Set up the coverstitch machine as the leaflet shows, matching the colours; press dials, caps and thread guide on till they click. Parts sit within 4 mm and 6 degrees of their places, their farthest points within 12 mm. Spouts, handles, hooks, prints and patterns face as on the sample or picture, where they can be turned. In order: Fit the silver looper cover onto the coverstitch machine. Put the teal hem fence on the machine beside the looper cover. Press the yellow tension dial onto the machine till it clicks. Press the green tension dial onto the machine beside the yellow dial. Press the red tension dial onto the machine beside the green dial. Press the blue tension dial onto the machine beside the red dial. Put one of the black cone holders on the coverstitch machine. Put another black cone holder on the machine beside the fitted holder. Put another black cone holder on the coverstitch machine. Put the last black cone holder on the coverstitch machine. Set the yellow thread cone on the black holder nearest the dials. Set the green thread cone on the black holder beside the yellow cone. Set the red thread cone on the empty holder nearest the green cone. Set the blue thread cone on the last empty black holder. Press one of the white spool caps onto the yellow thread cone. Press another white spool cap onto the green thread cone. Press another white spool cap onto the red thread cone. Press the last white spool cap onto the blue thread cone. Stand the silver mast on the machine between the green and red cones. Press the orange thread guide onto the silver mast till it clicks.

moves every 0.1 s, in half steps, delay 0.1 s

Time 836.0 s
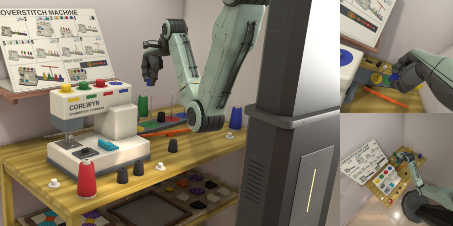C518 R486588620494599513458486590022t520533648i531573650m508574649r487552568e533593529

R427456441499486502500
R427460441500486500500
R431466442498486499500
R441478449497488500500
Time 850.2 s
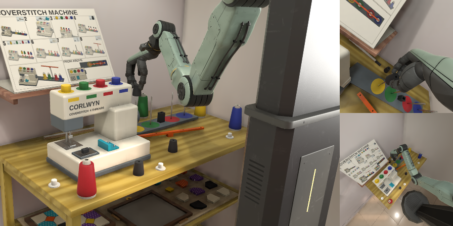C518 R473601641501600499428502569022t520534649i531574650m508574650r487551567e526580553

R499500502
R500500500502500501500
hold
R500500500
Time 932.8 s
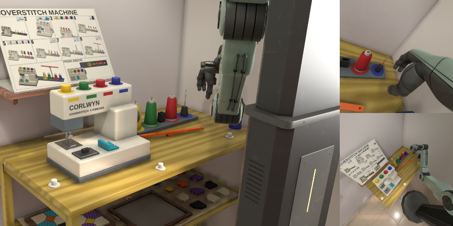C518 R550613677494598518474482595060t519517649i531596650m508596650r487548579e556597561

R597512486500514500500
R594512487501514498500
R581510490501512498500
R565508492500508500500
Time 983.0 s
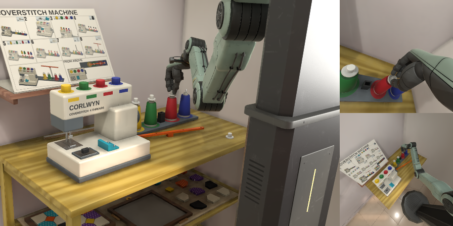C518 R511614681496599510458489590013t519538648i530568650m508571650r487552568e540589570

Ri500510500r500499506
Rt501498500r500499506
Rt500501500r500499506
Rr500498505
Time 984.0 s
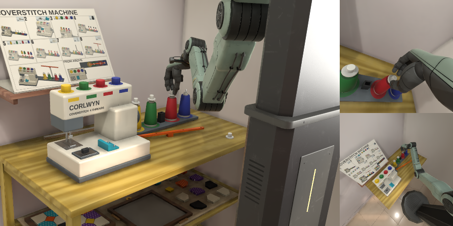C518 R511614681496599510458489590027t520533649i530579650m508579650r487549579e540589570

R501472498
R504470498
R521476489500504500500t500498500i500502500m500502500
R548486477500508500500
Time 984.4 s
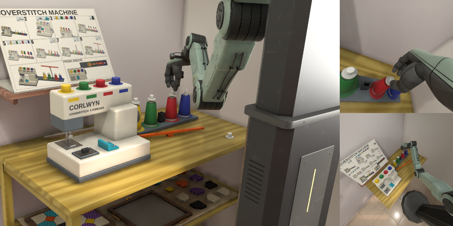C518 R511609681496599510457489590027t520533649i530579650m508579650r487549579e540588571

R571504464499510502500
R584520454499512502500
R586536451500512500500
R584548451498512499500
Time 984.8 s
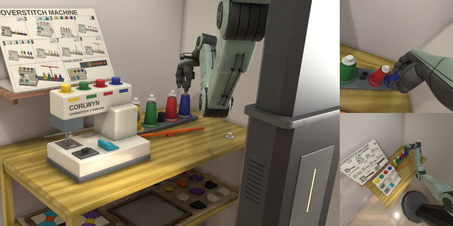C518 R528610672496599511466488593031t519531649i530581650m508581650r487549579e548598561

R581554451498514499500
R580556453498514499500
R580556453498512499500
R580554453498512499500
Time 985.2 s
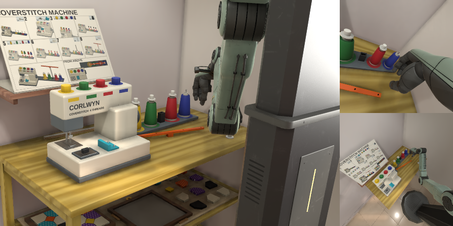C518 R546622661497599511475489596031t519531649i530581650m508581650r487549579e554606548

R581554451498514499500
R581554451498514499500
R573550455498512499500
R560542465500508500500
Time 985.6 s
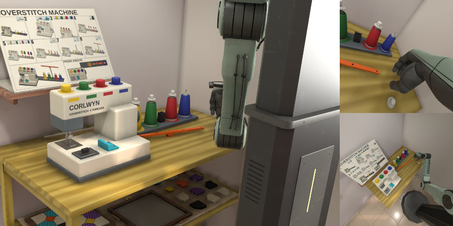C518 R562632652498599510484489598031t519531649i530581650m508581650r487549579e557611539

R546534473500506500500
R533524480498506499500
R520514488
R512508491500502497500
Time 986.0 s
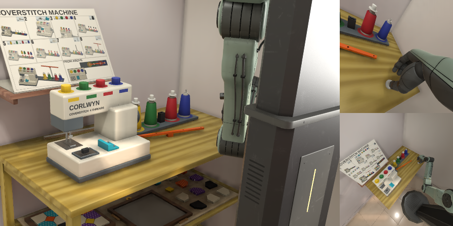C518 R573640645498599510490489599031t519531649i530581650m508581650r487549579e558613532

R506506495
R504502498500502500500
hold
hold
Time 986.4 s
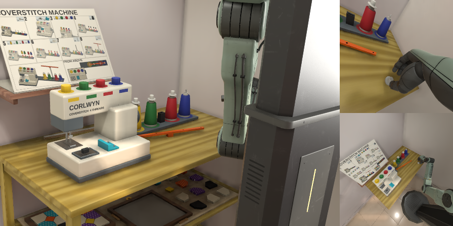C518 R575641644499599510491490599031t519531649i530581650m508581650r487549579e558614530

hold
R500508500
R500516500
R498522499
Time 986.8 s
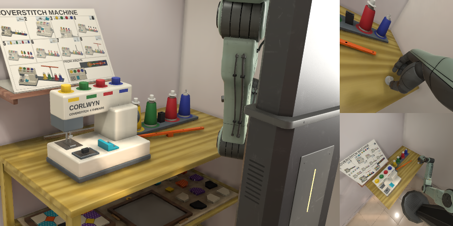C518 R575643644499599510491490599031t519531649i530581650m508581650r487549579e558614530

R498524499
R499520502
R500516500t500502500i500498500m500497500
R500510500t500506500i500494500m500494500
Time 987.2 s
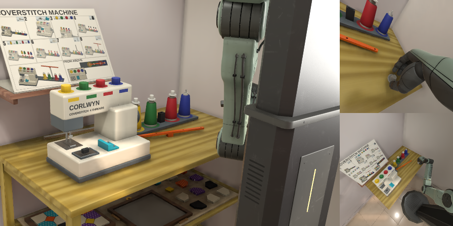C518 R575648644499599510491490599030t519531649i530580650m508580650r487549579e558614529

R500504500
Rt500505500i500494500m500494500
Rt500504500i500494500m500494500
Rt500504500i500494500m500494500
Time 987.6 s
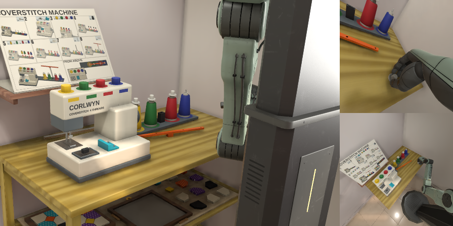C518 R575648644499599510491490599017t520537649i531574650m508574650r487549579e558614529

Rt500504500i500494500m500494499
Rt500505500i500494500m500494499
Rt500499500i500493500m500499500
R500502500t500505498i500497498m500498498
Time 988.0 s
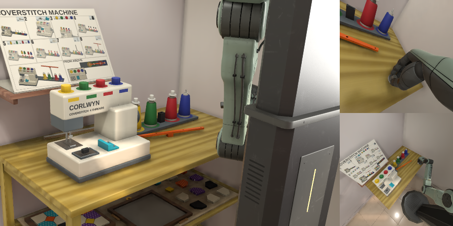C518 R575648644499599510491490599009t520539649i531567651m508568651r487549579e558614529

Rt501511496i499497497m500496497r500500497
Ri499499498
Ri499497499r500500496
Rt501508498r500500497
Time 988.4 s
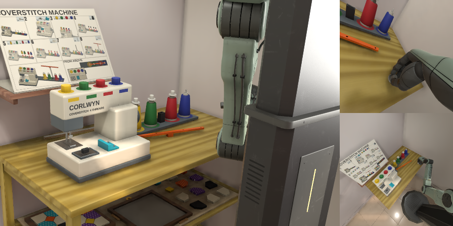C518 R575649644499599510491490599008t520541648i531568650m508568650r487549577e558614529

Ri499495498m500495498r500500497
Rt500509498r500500497
Rr500501497
R500498500
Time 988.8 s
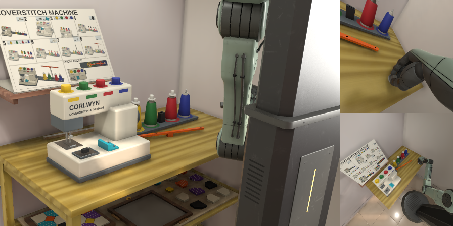C518 R575649644499599510491490599008t520541648i531567650m509568650r487549572e558614529

R500492500t501510497r500501497
R500484500r500501497
R499476502r500501497
R495470506i499495499r500501498
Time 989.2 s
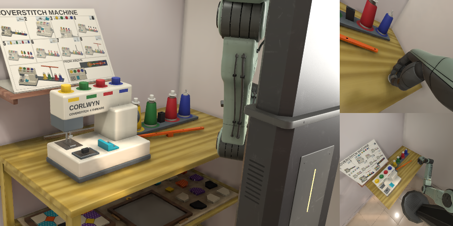C518 R575646644499599510491490599008t520541648i531567650m509568650r487550569e558614529

R480464522t501510497m499494498r500501499
R465456539500498500500t501511497
R452454552i498494498
R445454561
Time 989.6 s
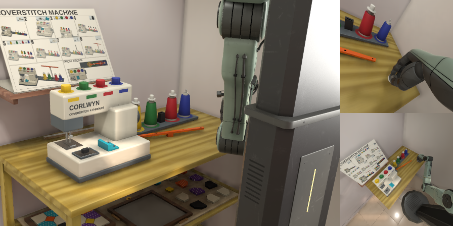C518 R570637650499599510490490599007t520541648i531567650m508568650r487551568e558612534

R442454561
R444450563
R445450561t501512496
R445450561
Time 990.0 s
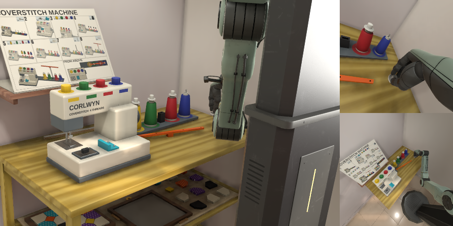C518 R557627664499599510490490599007t520541648i530567650m508568650r487551568e555606548

R443452560
R443452560
R445452561
R444452563
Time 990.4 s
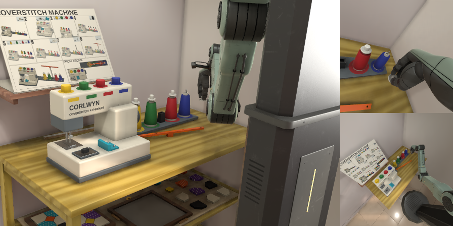C518 R544616678499600510490490599007t520542648i530568650m508568650r487551568e551597562

R442454561
R445460558
R455474548
R466488534
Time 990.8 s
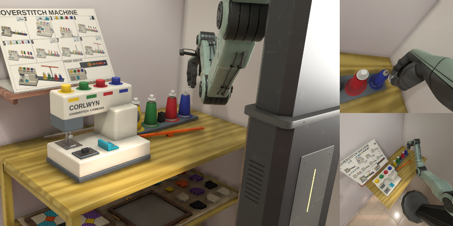C518 R532607691499600510490490599007t520542648i530568650m508568650r487551568e545585575

R477498523
R485502516
R491504508
R495502504
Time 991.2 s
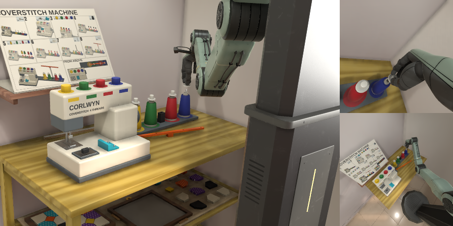C518 R527607696499600510490490599007t520542648i530568650m508568650r487551568e542579579

R499500502t500512496
hold
R500500500
hold
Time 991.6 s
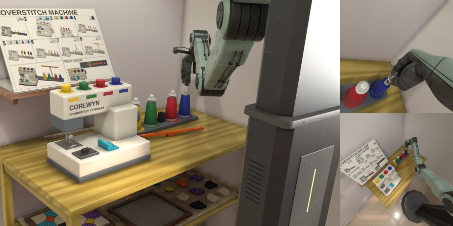C518 R527607697499599510490490599007t520542648i530568650m508568650r487551568e542579579

hold
R499508502
R500516503
R500518503
R500516503
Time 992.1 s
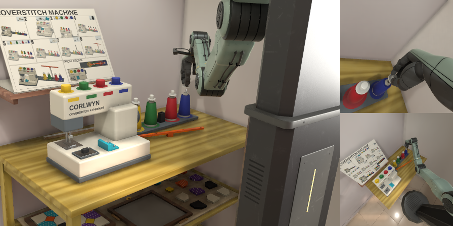C518 R527609697499599510490490599007t520542648i530568650m508568650r487551568e542579579

R500516500
R500518500
R500520500
R500526500
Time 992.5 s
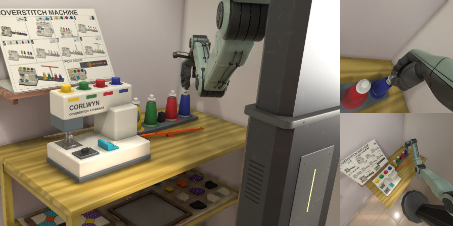C518 R527612697499599510490490599007t520541648i530567650m508568650r487551568e542580579

R499528502498500499500
R499530502
R499538502496500499500
R499544502
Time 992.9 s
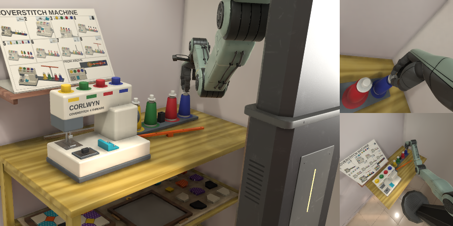C518 R527615697500599511490489599007t519540648i530566650m508567649r487551568e542580579

R499544502
hold
hold
R499540502
R500526500
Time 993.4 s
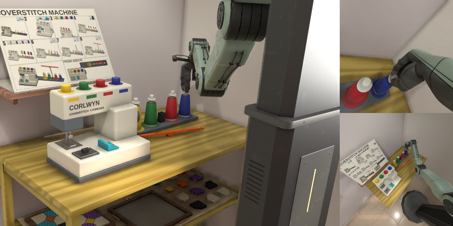C518 R527616697500600510490490599008t519540648i530566650m508567649r487551568e541579579

R500510500500500500500
R500500500
R500494500
R499492502
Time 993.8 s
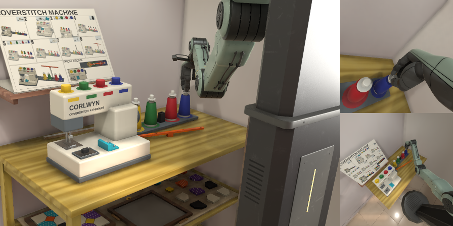C518 R527615697500600510490490599007t519541648i530567650m508567650r487551568e542580578

R499492502t501512497i499494498m500494497
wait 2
Rt501507499i499497499m500497499
Rt500500499i500501500m499500500
Rm500501500
Rt500500499i500501500m500501500
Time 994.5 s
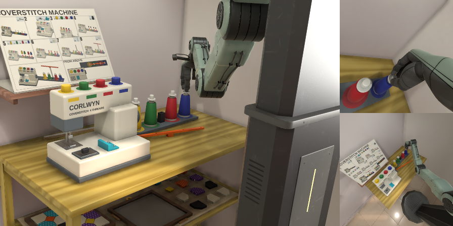C518 R527614697500600510490490599009t519539649i530567650m508568650r487551568e542580579

Rt500500499i500501500m500501500
Rt500499500i500502500m500502500
Rt500496500i500505500m500505500r500500501
Rt500493501i500511500m500510500r500498505
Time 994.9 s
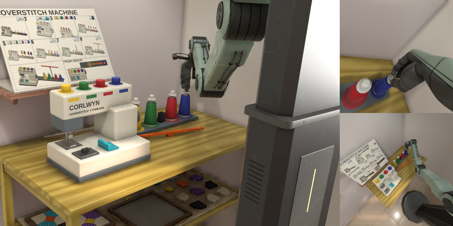C518 R527614697500599510490490599012t519538648i530568650m508569650r487551568e541580579

Rr500499506
Rt500498500r500499506
Rt500501500r500499506
Rr500499505
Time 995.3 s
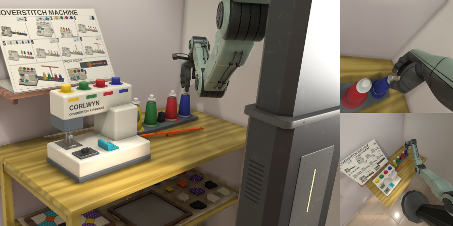C518 R527614697500599510490490599028t519532649i530579650m508579650r487550574e541580579

Rr500499504
hold
Rm501500500
hold
R500494500
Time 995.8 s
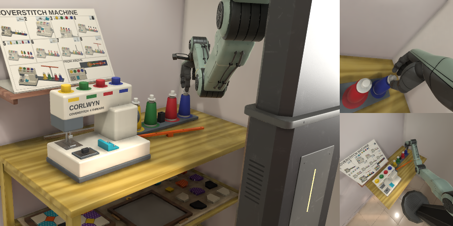C518 R527614697500600510490490599027t519533649i530579650m508579650r487549579e541580579

R500488500
R500478500
R500468500
R500470500
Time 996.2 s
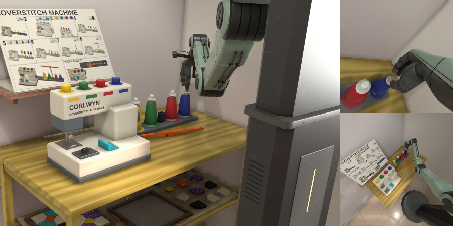C518 R527610697500599510490490599027t519533649i530579650m509579650r487549579e541579579

hold
hold
hold
Rt500499501i500502501
Rt500489502i499514503m499491493
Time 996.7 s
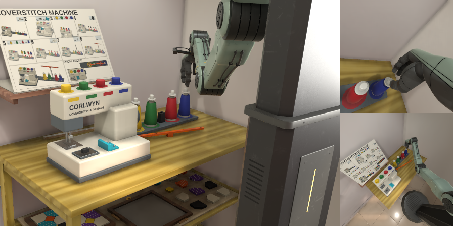C518 R527608697500600510490490599027t519533649i530579650m509579650r487549579e541578580

Rt500474502i495526502m498475472
Rt500462499i494533499m499474452
Rt501469498i492530496m500487457
Rt500479496i493519496m501499472
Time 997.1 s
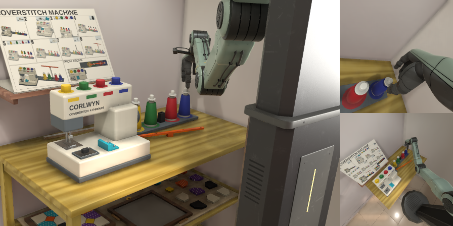C518 R527608697500600510490490599061t519501650i525611652m507552610r487549579e541578580

Ri495509498m501500487
Rt500496499i498503499m501500493
hold
hold
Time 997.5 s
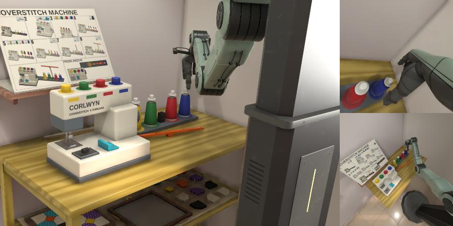C518 R527608697500600510490490599082t519488647i519625648m508552591r487549579e541578580

hold
R495498491t500508501i500497501
R486498479502498501500t500511501i500493501
R479500468502494501500t500511501i500490502
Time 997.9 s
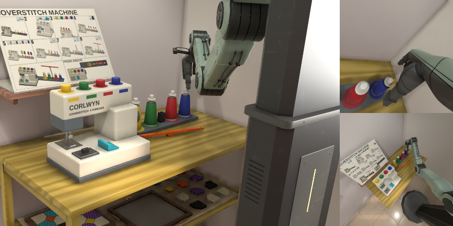C518 R526607697500599510490490599081t520489648i519624649m508553590r487549579e541579579

R472500461500492500500t500510500i500490500
R467496454499492502500t500510500i500490500
R464498449499492502500t500510500i500490500
R465498447499492502500t500509496i500490498
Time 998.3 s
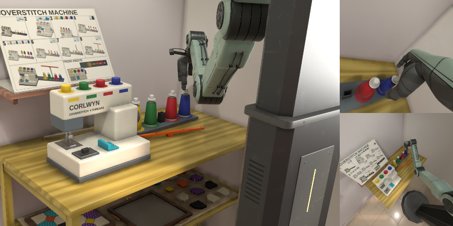C518 R519607687498599511485489598057t520505649i520609650m508553590r487549579e539587572

R463498446499492502500t500510489i500490492
R463498446499492502500t501510484i501490487
R464498449499492502500i502491484
R464498449499492502500t502506490i502491488
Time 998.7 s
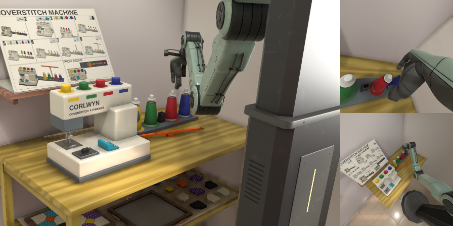C518 R511606675496599511479488597035t521519636i520594639m508553590r487549579e537594564

R464498449499492502500t502508495i502491494
R463498446499492502500t501510497i502491499
R465498447499492502500t500509499i501495500
R464498449498490503500i500495500
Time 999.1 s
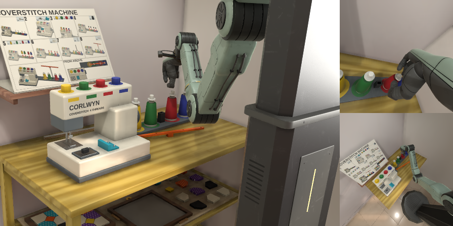C518 R504606665495599511474488596022t523527629i523584631m508553590r487549579e535598559

R464498449498490503500t500502500
R465498447497492500500
R462498448499492502500t500501500i500499500
R462498448499492502500t500499499i500498499
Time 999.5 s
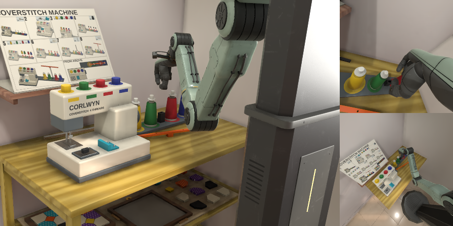C518 R496605653493599510468488594015t522532629i523579631m508553589r487549579e533602553

R462498448499492502500t500502499i501496499m500500498r500500499
R465498447499492502500t500501500i500499500m499500500r500500501
R465498450499492502500t500502500i500499500r500500499
R470498457499492502500i500502500m500500501r500500501
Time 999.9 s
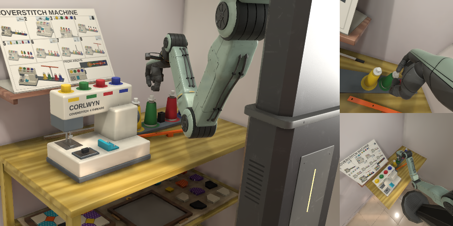C518 R488605641491599510462488592012t522534628i524576630m508553588r487549579e531606546

R476498466499494502500i500502500
R481500475497496500500
R489500484497496500500
R495500494
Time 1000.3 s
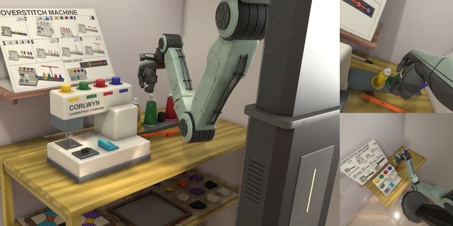C518 R482605633490599508458488590012t522535628i524579630m508553589r487549580e530607542

R498500499
hold
hold
B498500497
B493500490
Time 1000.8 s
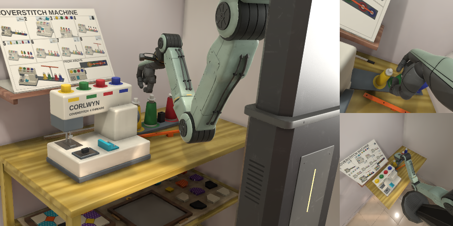C518 R481605632490599508457489590012t522535628i524579630m508553589r487549580e529607542

B486500478
R504498498 B478501466
R507496498502500501500 B472501456
B467502449
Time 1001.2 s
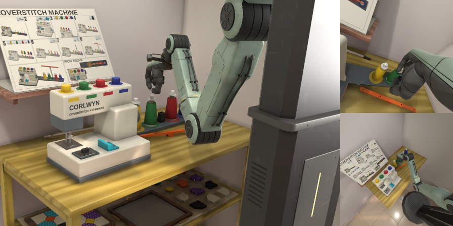C518 R493605632491599508463489592012t522535628i524579630m508553589r487549580e536607539

B463502443
R500500500 B460502440
B459503438
B459503437
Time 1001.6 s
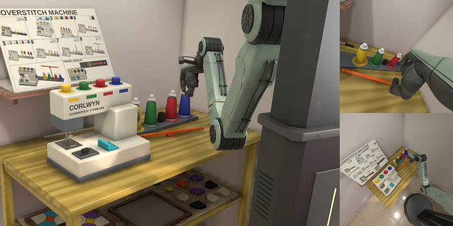C518 R528605627492599510478488597012t522535628i524579630m508553589r487549580e555608529

B461503441
B464502447
B468502454
B473502462
